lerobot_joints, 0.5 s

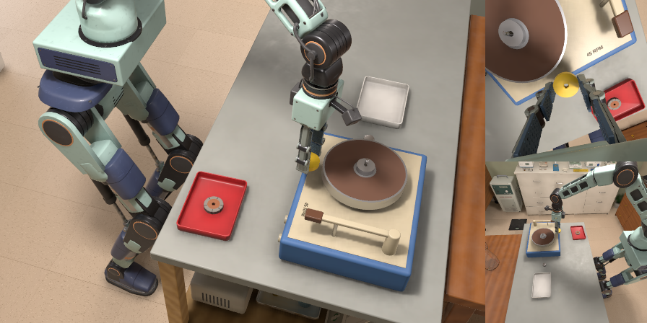R joints 17 42 -5 83 3 55 -8, 567 -197 934, 0 -1 -100, -25 -97 1, 44. Torso joints 365. Base. Camera 667 -1010 1822, -19 64 -75, 95 30 1
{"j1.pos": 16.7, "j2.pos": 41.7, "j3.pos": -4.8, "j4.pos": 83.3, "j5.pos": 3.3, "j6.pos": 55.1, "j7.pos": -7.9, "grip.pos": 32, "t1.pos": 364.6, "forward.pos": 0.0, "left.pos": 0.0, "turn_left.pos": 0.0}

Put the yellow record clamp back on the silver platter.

{"j1.pos": 12.6, "j2.pos": 54.1, "j3.pos": -4.4, "j4.pos": 52.9, "j5.pos": 3.3, "j6.pos": 72.8, "j7.pos": -1.9, "grip.pos": 28, "t1.pos": 364.5, "forward.pos": -0.1, "left.pos": -0.1, "turn_left.pos": 0.0}
